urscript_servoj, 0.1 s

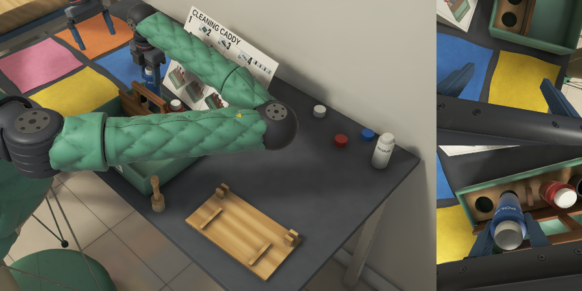R joints 88 57 -79 135 95 -98 92, 546 -199 983, 0 0 -100, -25 -97 0, 47. L joints 83 44 -72 126 102 -82 -21, 584 37 1025, -9 -39 -92, -98 22 0, 110. Torso joints 586. Base. Camera -372 -985 1929, 59 35 -72, 51 -86 0
servoj([1.5277, 0.9881, -1.3767, 2.3488, 1.6585, -1.7022, 1.6116]) # right
rq_move(145) # right
servoj([1.4571, 0.7679, -1.2550, 2.1918, 1.7836, -1.4231, -0.3680]) # left
rq_move(0) # left
set_torso([0.586])
set_base([0.000, 0.000, 0.0000])

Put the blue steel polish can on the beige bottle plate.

servoj([1.5058, 0.9914, -1.3856, 2.3513, 1.6305, -1.6890, 1.6078]) # right
rq_move(169) # right
servoj([1.4552, 0.7682, -1.2563, 2.1915, 1.7816, -1.4219, -0.3691]) # left
set_torso([0.587])
set_base([0.000, 0.000, -0.0001])
